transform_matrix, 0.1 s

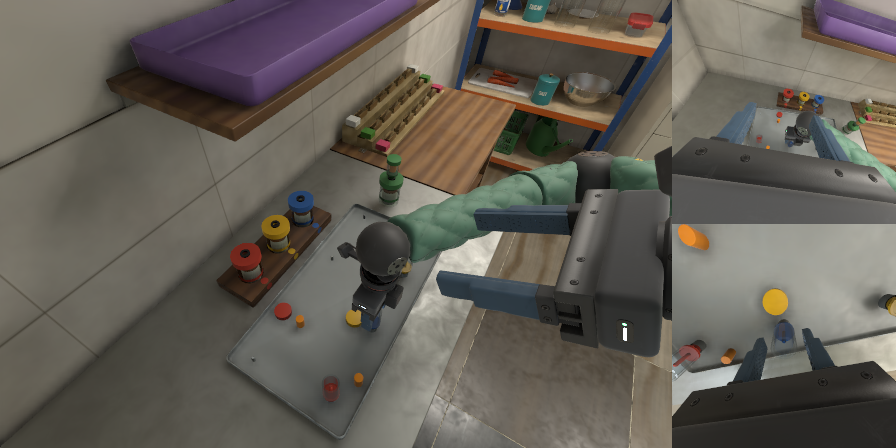R 735 -116 68, 0 0 -100, 0 -100 0, 50. L 605 7 487, 88 -3 -47, -3 -100 1, 75. Base. Camera 599 232 725, 37 -57 -73, -84 -54 -1
right matrix: 1.000 0.001 -0.004 0.735 0.001 -1.000 0.003 -0.116 -0.004 -0.003 -1.000 0.068; gripper: 0.050
left matrix: 0.473 -0.035 0.880 0.605 -0.009 -0.999 -0.034 0.007 0.881 0.008 -0.473 0.487; gripper: 0.075
base: 0.000 0.000 0.000

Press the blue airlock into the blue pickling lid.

right matrix: 1.000 0.001 -0.003 0.735 0.001 -1.000 0.003 -0.116 -0.003 -0.003 -1.000 0.065
left matrix: 0.473 -0.035 0.881 0.605 -0.009 -0.999 -0.034 0.007 0.881 0.008 -0.473 0.487
